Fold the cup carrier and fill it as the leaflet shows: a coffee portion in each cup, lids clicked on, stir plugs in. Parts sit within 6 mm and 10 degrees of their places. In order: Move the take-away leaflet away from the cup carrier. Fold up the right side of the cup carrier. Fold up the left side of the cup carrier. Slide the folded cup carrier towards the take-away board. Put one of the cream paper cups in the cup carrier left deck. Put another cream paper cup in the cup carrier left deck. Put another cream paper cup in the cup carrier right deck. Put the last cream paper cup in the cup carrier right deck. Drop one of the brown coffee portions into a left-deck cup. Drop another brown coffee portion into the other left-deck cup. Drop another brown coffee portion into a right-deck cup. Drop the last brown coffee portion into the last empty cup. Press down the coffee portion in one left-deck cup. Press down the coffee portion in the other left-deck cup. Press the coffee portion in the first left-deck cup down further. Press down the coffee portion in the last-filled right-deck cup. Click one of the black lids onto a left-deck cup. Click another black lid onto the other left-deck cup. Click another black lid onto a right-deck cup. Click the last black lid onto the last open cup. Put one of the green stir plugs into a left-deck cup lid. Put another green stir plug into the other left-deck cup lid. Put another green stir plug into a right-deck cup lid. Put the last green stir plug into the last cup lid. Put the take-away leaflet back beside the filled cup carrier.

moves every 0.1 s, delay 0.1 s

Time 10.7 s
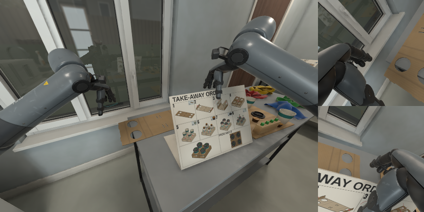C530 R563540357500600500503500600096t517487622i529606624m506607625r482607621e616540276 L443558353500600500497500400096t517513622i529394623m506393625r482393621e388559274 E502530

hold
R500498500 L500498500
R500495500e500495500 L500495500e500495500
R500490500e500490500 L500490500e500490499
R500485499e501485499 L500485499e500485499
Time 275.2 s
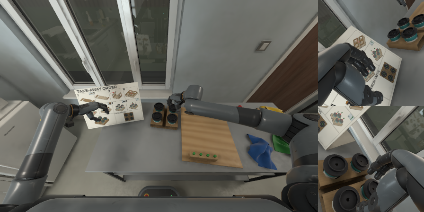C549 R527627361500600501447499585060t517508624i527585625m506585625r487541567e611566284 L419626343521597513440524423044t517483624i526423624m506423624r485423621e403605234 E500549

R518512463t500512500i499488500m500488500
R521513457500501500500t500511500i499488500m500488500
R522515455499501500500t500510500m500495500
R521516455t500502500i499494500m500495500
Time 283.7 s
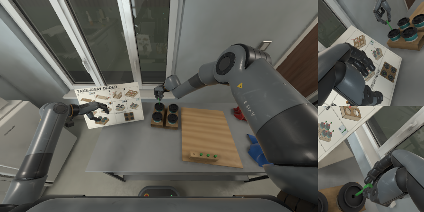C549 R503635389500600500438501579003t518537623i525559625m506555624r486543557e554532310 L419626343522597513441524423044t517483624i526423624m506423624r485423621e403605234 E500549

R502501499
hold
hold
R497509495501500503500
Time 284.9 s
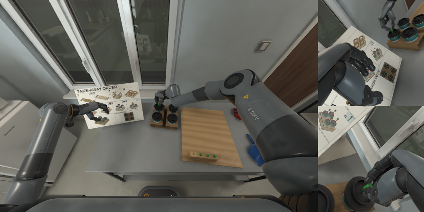C549 R504647389495600504438494579003t518537623i525559625m506555624r486543557e567549311 L419626343522597513441524423044t517483624i526423624m506423624r485423621e403605234 E500549

hold
Rt500513496i499491497m500495498
hold
Rt500510497i499493498m500496498
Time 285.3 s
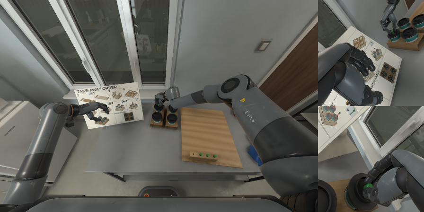C549 R503650389495600504438494579003t517537623i525559625m506555624r486543557e565552311 L419626343521597513440524423044t517483624i526423624m506423624r485423621e402605234 E500549

Rt501504499i500498499m500498499
Rt501500500i500501500m500500499
R500499500t501499500i500502500m500501500
Rt500498500i500502500m500502500
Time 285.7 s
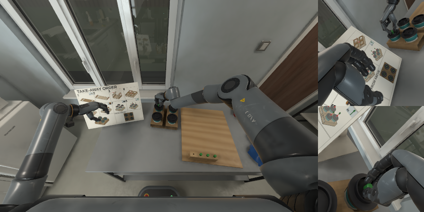C549 R503650389495600504438494579005t517535624i525560625m506555625r486543557e566552310 L419626343521597513440524423044t517483624i526423624m506423624r485423621e403605234 E500549

Rt500498500i500502500m500503500
R501498499t500495500i501505500m500508500r500499501
R503490496r500499505
R507483490500501500500i500501500r500499505
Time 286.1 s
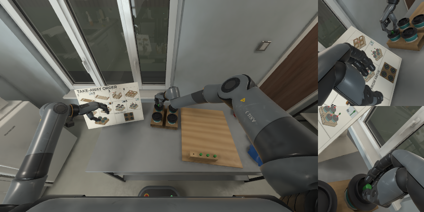C549 R504649388495600504438494579015t517531624i525564625m506561624r486543557e568550310 L419626343521597513440524423044t517483624i526423624m506423624r485423621e403605234 E500549

R517488476499503500500t499498500r500499505
R526497463499504499500i500499500r500499505
R529501458499504499500r500499504
R530501457499503500500r500499503
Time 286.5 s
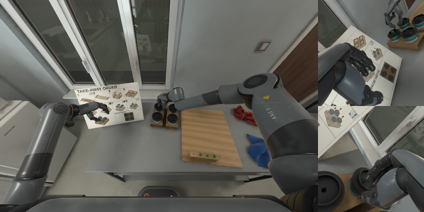C549 R510645379496600504441495581019t517529624i525565625m506564625r487541564e583549307 L419626343522597513440524423044t517483624i526423624m506423624r485423621e403605234 E500549

R529502457499503500500
R528503457499504500500
R529503457499504499500
R530502457498504499500e532497472
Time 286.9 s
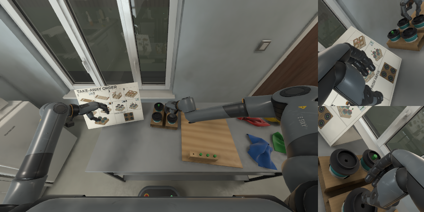C549 R523646361496600504446495584019t517529624i525565625m506564625r487540566e602552296 L419626343522597513440524423044t517483624i526423624m506423624r485423621e403605234 E500549

R529503457498504500500e529496471
R529503457499503500500e527496469
R529503457499503499500
R530503458498504499500
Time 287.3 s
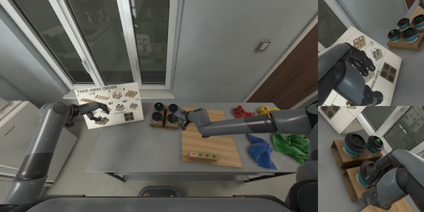C549 R536646342497600503451496587019t517529624i525565625m506564625r487540567e616551282 L419626343521597513440524423044t517483624i526423624m506423624r485423621e402605234 E500549

R529502458498504499500
R529502458499504499500
R529502458499504499500
R529502458499504500500
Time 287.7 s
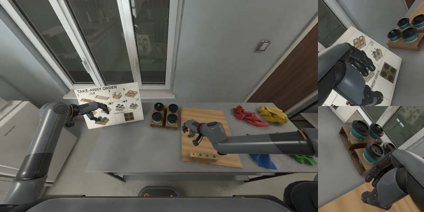C549 R549647323499600502457498590019t517529624i525565625m506564625r487540567e626548266 L419626343522597513440524423044t517483624i526423624m506423624r485423621e403605234 E500549

R529502459499504500500
R528502460498504499500
R522502467
R516502477499502500500
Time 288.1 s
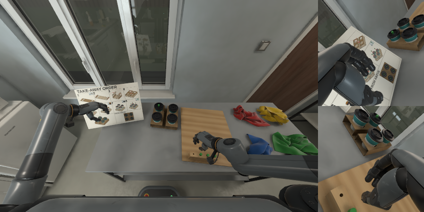C549 R564648303500600500463500593019t517529624i525565625m506564625r487540567e631540247 L419626343521597513440524423044t517483624i526423624m506423624r485423621e402605234 E500549

R509501488
hold
hold
hold
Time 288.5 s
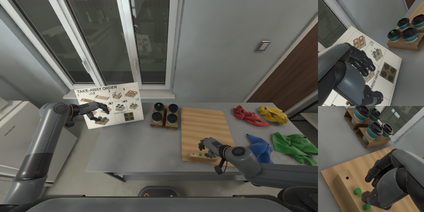C549 R567648299500600500464500593019t517529624i525565625m506564625r487540567e631538244 L419626343521597513440524423044t517483624i526423624m506423624r485423621e403605234 E500549

R497511499t500498500i500502500m500502500
R495520498t500496500i500504500m500504500
R497522499e499518514
R499518500
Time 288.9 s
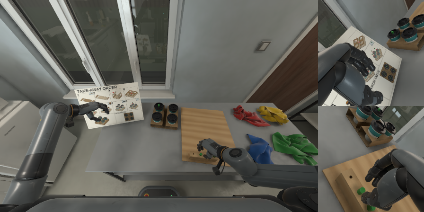C549 R566653299500600500464500593023t517527624i525566625m506566625r487540567e631542247 L419626343521597514440524423044t517483624i526423624m506423624r485423621e403605234 E500549

R499510500
hold
R500500499
hold
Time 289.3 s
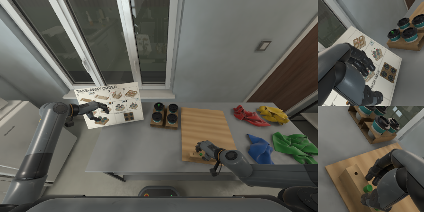C549 R565657298500600500464500593027t517525624i525568625m506568625r487540567e631545249 L419625343521597513440524423044t517483624i526423624m506423624r485423621e402605234 E500549

hold
hold
Rt500507500i499494500m500495500
hold
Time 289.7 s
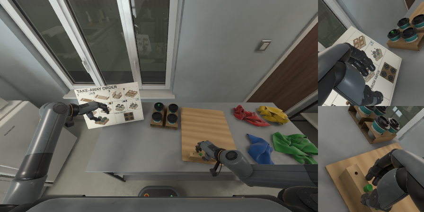C549 R565657298500600500464500593027t517525624i525568625m506568625r487540567e631545249 L419625343521597513440524423044t517483624i526423624m506423624r485423621e402605234 E500549

Rt500507500i499494500m500495500
Rt500506500i499494500m500495500
Rt500505500i499494500m500495500
Rt500505500i499494500m500495500
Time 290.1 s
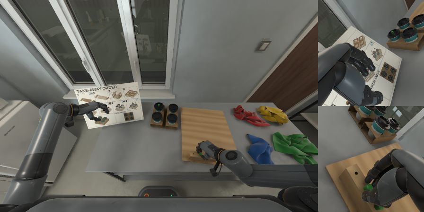C549 R565657298500600500464500593012t517533624i525561625m506562625r487540567e631545250 L419625343521597513440524423044t517483624i526423624m506423624r485423621e402605234 E500549

Rt500501500i500498500m500495500
Ri500499499m500495500
Rm500497500
Rt501510497i499493498m500498498
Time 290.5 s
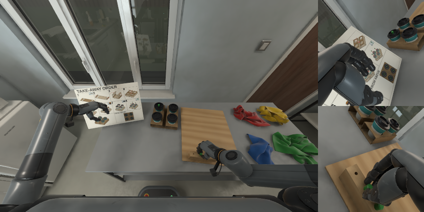C549 R565657298500600500464500593007t516533625i525559625m506556625r487540567e631545249 L419625343521597513440524423044t517483624i526423624m506423624r485423621e403605234 E500549

Rt502515496i499491498m500497498r500500497
Rm500497498
Rm500496498r500500497
Ri499491497r500500497
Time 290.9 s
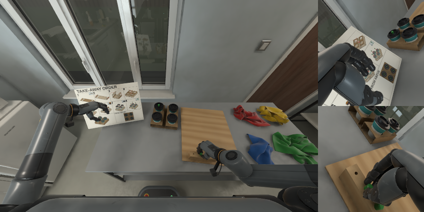C549 R565657298500600500464500593005t516536624i524558626m506556625r487540564e631545249 L419625343521597513440524423044t517483624i526423624m506423624r485423621e402605234 E500549

Rt502513496r500500497
hold
Rr500500497
R500493501t502514496m500495498
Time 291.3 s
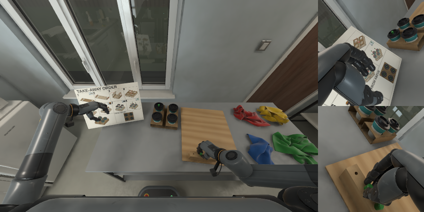C549 R565657298500600500464500593005t516536624i524558626m506556624r487540561e631545249 L419625343521597513440524423044t517483624i526423624m506423624r485423621e402605234 E500549

R500479501i499490497r500501497
R499465502501499500500t502514495
R496455504501499501500t502515495
R490453510502498504500i499489496m500495497r500501499
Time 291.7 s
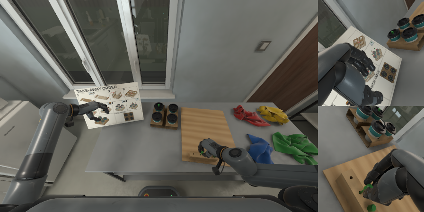C549 R565649299500600500463500593004t516536624i524558626m506556625r487541558e631539245 L419625343521597513440524423044t517483624i526423624m506423624r485423621e402605234 E500549

R482459518504497507500t503516495m500494497
R475469526506496510500r500502499
R471480533508495512500
R468488536509494513500
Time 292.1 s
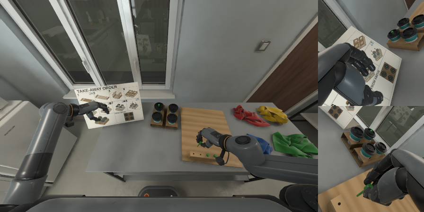C549 R558631306490599506460491591004t516536624i524558626m506556624r486542557e630531241 L419625343521597514440524423044t517483624i526423624m506423624r485423621e403605234 E500549

R466491537508494512500
R465494537506494510500e497525535
R464495537505494507500e493525538
R464497537504494504500e489520541
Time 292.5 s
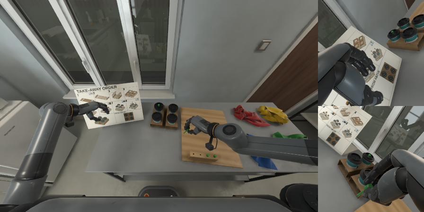C549 R542626323472595515455473585004t516536624i524558626m506556624r486543556e629541254 L419625343521597513440524423044t517483624i526423624m506423624r485423621e402605234 E500549

R464499538502495500500
R463501538500495496500
R462504538498494492500
R462506538496494489500
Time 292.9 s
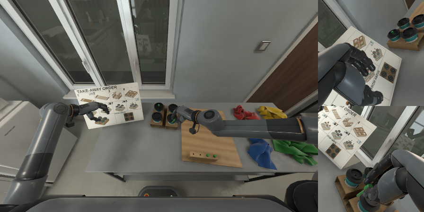C549 R523626341471595514446472580004t516536624i524558626m506556624r486543556e617545281 L419626343521597514440524423044t517483624i526423624m506423624r485423621e402605234 E500549

R462507538495494486500e438464560
R463507537494494485500e426458553
R464507537495495484500e415459542
R471510531497496487500
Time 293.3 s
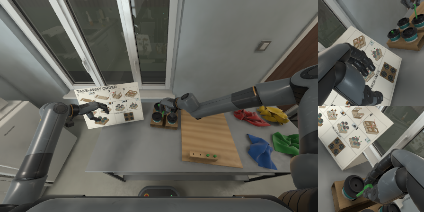C549 R509629355487599504436488576004t516536624i524558626m506556624r486543556e595533300 L419625343521597513440524423044t517483624i526423624m506423624r485423621e402605234 E500549

R482515519498498492500
R492515507499499496500
R499508501
hold
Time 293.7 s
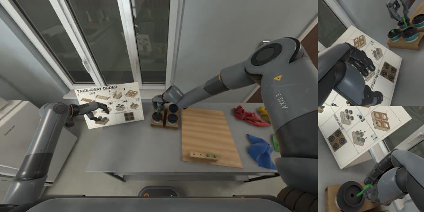C549 R501635365500600500432500573004t516536624i524558626m506556624r486543556e573528308 L419626343521597513441524423044t517483624i526423624m506423624r485423621e403605234 E500549

hold
hold
R498504499500500504500
R498508499499500507500
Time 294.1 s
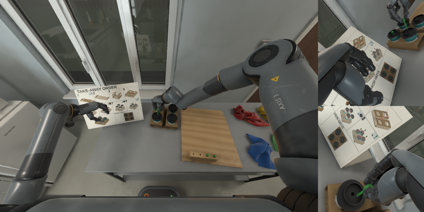C549 R500636365500600500432500573004t516536624i524558626m506556624r486543556e574531309 L419626343521597513440524423044t517483624i526423624m506423624r485423621e403605234 E500549

R501510500499500506500
R502512500500500503500
R501516499
R498520499500500501500
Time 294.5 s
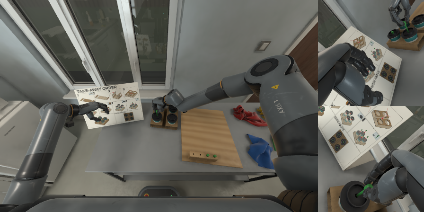C549 R500641365493600499432496573004t516536624i524558626m506556624r486543556e578540308 L418626343521597513440524423044t517483624i526423624m506423624r485423621e402605234 E500549

R498522499
R500521500
R501513500
hold
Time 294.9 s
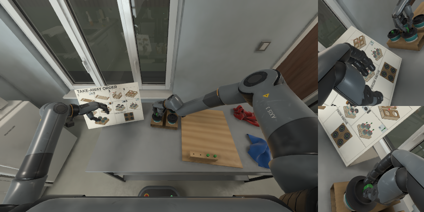C549 R500650364492600499432496573004t516536624i524558626m506556624r486543556e579548308 L419626343521597513440524423044t517483624i526423624m506423624r485423621e403605234 E500549

hold
R500500499
Rt502512496i499491497m500496498
Rt501504499i500497499m500499499
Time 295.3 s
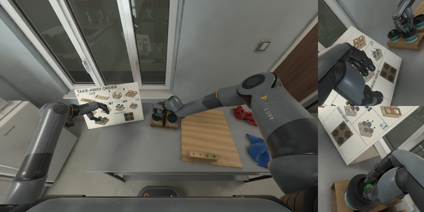C549 R500650364492600499432495573004t516536624i524558626m506556624r486543556e579549308 L419626343521597513440524423044t517483624i526423624m506423624r485423621e403605234 E500549

R501499500t500499500i500501500m500501500
Rt500499500i500501500m500501500
R500499500t500498500i500502500m500502500
Rt500498500i500502500m500503500
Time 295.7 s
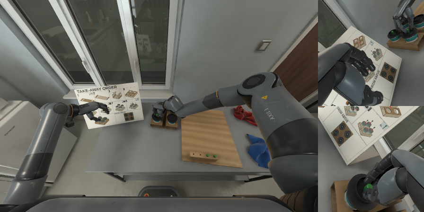C549 R500650364492600499432495573007t516534624i525559626m506557624r486543556e579548308 L419626343521597513440524423044t517483624i526423624m506423624r485423621e402605234 E500549

R500498500t500495500i501507500m500506500r500499502
R504490496t501495499i501506499m500507500r500498505
R511483491500502500500t501497499i500503499m500505500r500497506
R523487480500504499500m500502500r500498507
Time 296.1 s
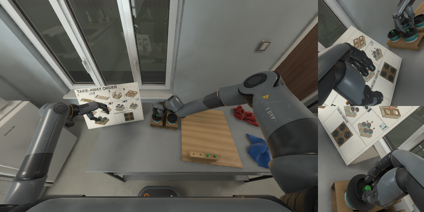C549 R501648364492600499432495573017t516530624i525565626m506563624r487542558e580547308 L419626343521597513440524423044t517483624i526423624m506423624r485423621e403605234 E500549

R534497470500505499500r500499505e533489486
R539501465500505499500r500500504e538494481
R540502465499505499500
R539503465499505499500
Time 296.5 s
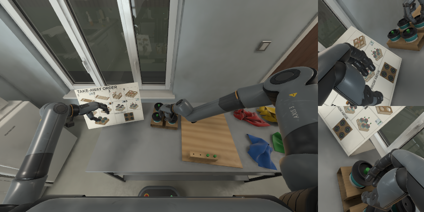C549 R516645351494600500438496579019t517529623i525565625m506565624r487540566e598541299 L419626343522597513440524423044t517483624i526423624m506423624r485423621e402605234 E500549

R539502465500506498500
R539503465499506498500
R539502465499505499500e530497468
R539502465499505499500e529496465
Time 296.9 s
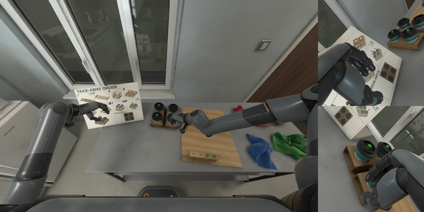C549 R534646335496600501446497584020t517529623i525565625m506565624r487540567e614541286 L419625343522597513440524423044t517483624i526423624m506423624r485423621e403605234 E500549

R539502465499506499500e528499460
R539503466500506499500e527499456
R540502466500506498500e523496454
R539502465499505498500
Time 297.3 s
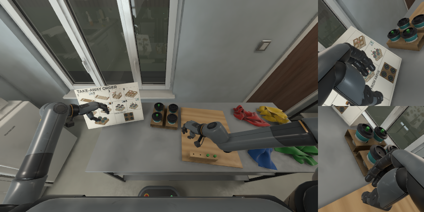C549 R551647320497600501453498588020t517529623i525565625m506565624r487540567e625540266 L419626343522597513440524423044t517483624i526423624m506423624r485423621e402605234 E500549

R539502466499505499500
R539503466499506499500
R537503467499506499500
R530502473500504499500
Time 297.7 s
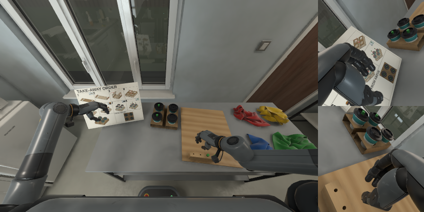C549 R569648305499600501461499592020t517529623i525565625m506565624r487540567e630535247 L419625343521597513440524423044t517483624i526423624m506423624r485423621e402605234 E500549

R523501481500503499500
R512501490
R504501497
R501501500499500500500
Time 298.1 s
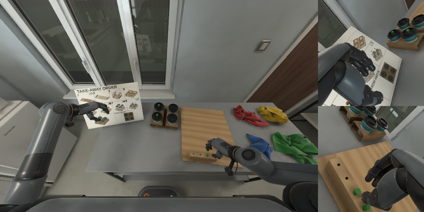C549 R577648298500600501465499594020t517529623i525565625m506565624r487540567e630532241 L419625343521597514440524423044t517483624i526423624m506423624r485423621e402605234 E500549

hold
R499501500t500497500i500503499m500503500
R497509500t500496500m500504500
R495518499i500503500
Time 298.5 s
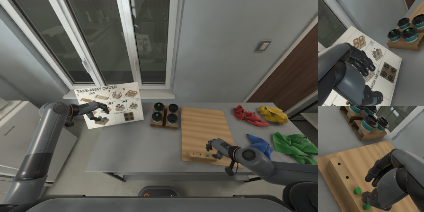C549 R577648298500600500465500594021t517528623i525566625m506565624r487540567e630532241 L419625343521597513440524423044t517483624i526423624m506423624r485423621e402605234 E500549

R496521499
R499518500
R500510500
hold
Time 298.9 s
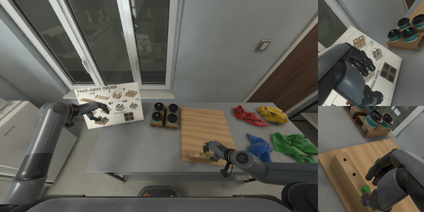C549 R576656297500600500465500594027t517525623i526569625m506569624r487540567e630538248 L419625343521597513440524423044t517483624i526423624m506423624r485423621e402605234 E500549

hold
hold
Rt500502500i500497500m500498500
Rt500505500i500495500m500495500
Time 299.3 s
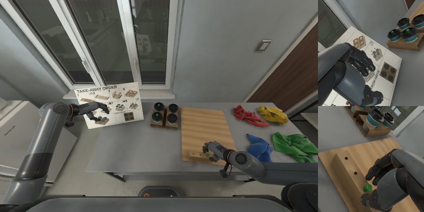C549 R575657297500600500465500594027t517525623i526569625m506569624r487540567e631539248 L419625343521597514440524423044t517483624i526423624m506423624r485423621e403605234 E500549

Ri500495500
R500500500t500504500i500495500m500495500
Rt500503500i500495500m500495500
Rt500503500i499495500m500495500
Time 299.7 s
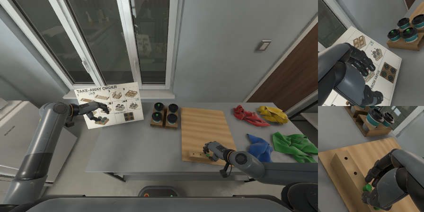C549 R575657297500600500465500594017t517530623i525563625m506563624r487540567e630539248 L419625343521597513440524423044t517483624i526423624m506423624r485423621e402605234 E500549

Rt500503500i499494500m500495500
Rt500503500i499494500m500495500
Rt500499500i500499499m500495500
Ri500500499m500495500
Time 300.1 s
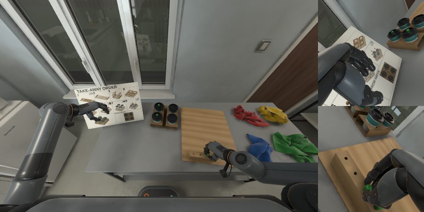C549 R575657297500600500465500594008t517532624i524557625m506556625r487540567e631539248 L419625343521597513440524423044t517483624i526423624m506423624r485423621e402605234 E500549

Rt501503499i500496499m500500499
Rt501509498i499493499m500498498r500500499
Rt501512497i499492498m500497498r500500497
Rt501507498i500494498m500499499
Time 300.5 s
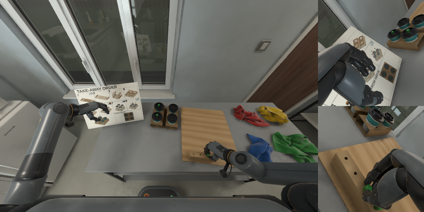C549 R575657297500600500465500594006t517532623i524557625m506554624r487540566e630539248 L419625343521597513440524423044t517483624i526423624m506423624r485423621e402605234 E500549

Rt501508499i499494498m500499500r500500497
Rt502509498i499493498r500500497
Rt502510497m500498499r500500497
Ri499492497r500500497
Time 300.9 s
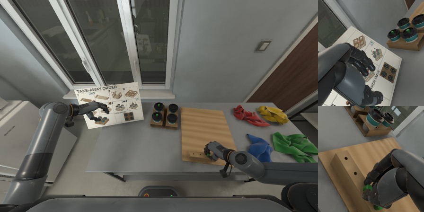C549 R575657297500600500465500594005t516533624i524557625m506554624r487540562e631539248 L419625343521597513440524423044t517483624i526423624m506423624r485423621e402605234 E500549

Rr500500497
R500498500
R500486500r500501498
R499472501
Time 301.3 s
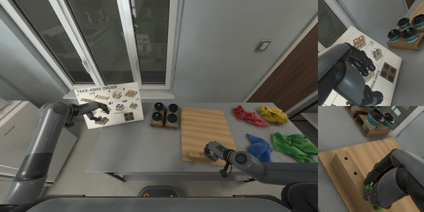C549 R575656297500600500465500594005t516533623i524556625m506553623r487540559e630537246 L419625343521597513440524423044t517483624i526423624m506423624r485423621e402605234 E500549

R496461506
R492458515r500501499
R486468529500499501500
R481481540499498500500t502509498r500501499
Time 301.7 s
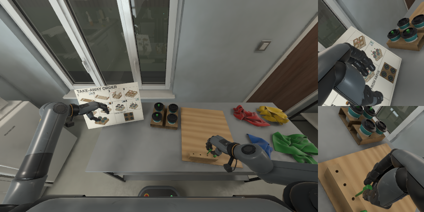C549 R574642301500600500465500594005t516533623i524556625m506553623r487542557e630530239 L419625343521597514440524423044t517483624i526423624m506423624r485423621e402605234 E500549

R478491546499498500500t502510497i499491497
R477496547500498500500
R477496547501498500500t502511497m500498499
R476495546501498500500t502513496i499490496m500497499e489507545
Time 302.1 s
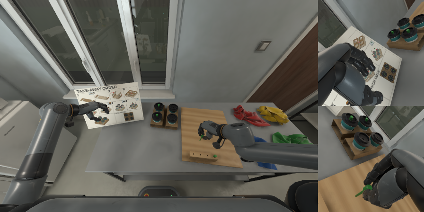C549 R563636322499600499461501592005t516533623i524556625m506553623r486542557e628535256 L419625343521597513440524423044t517483624i526423624m506423624r485423621e402605234 E500549

R477495546501498499500i499489496e485504545
R477496547500498499500e482501544
R477496547500498500500e478502542
R477496547501498500500e476500539
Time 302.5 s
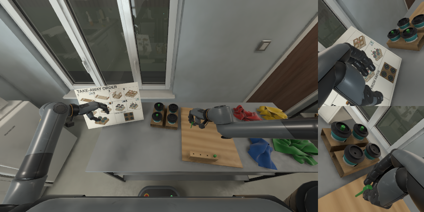C549 R553634343500600499458501591004t516534623i524556625m506553623r486542557e620536276 L419626343521597514440524423044t517483624i526423624m506423624r485423621e403605234 E500549

R477496546501498500500e473499537
R477495546e471498535
R477496546501498500500e467498534
R478496547501498500500
